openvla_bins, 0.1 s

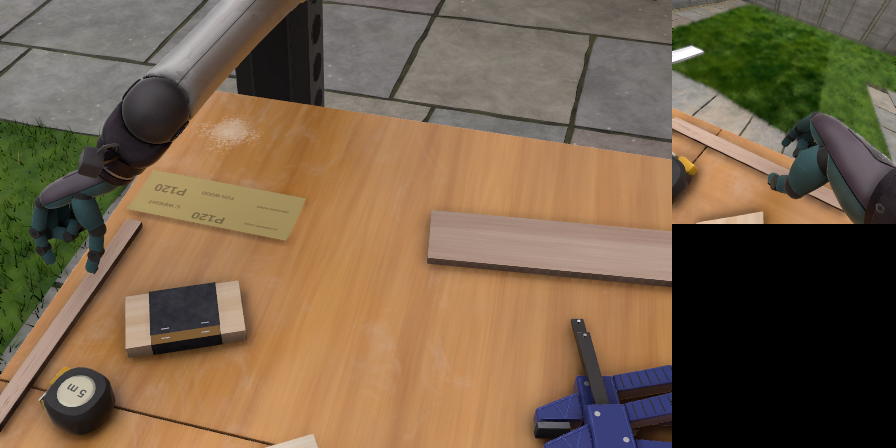R -340 45 1020, -8 92 38, -97 -16 20, 28, tips 15 17 125, 15 76 125, 6 44 74, -10 40 66, -21 39 60. Camera 1553, -1 -72 -69

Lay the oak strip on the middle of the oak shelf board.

128 128 128 128 128 128 74 128 128 128 128 128 128 128 128 128 128 128 128 128 128 128
